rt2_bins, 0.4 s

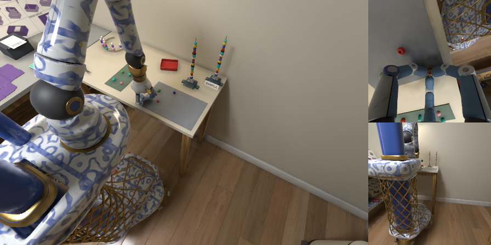R 368 7 791, 0 -1 -100, -62 79 0, 10, tips 0 -14 131, 11 6 130, -11 6 131. Base. Camera -58 -402 1479, 50 21 -84, 47 -88 6

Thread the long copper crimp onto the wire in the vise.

0 128 128 128 128 128 128 254 128 127 130 131 129 132 126 129 131 128 128 128
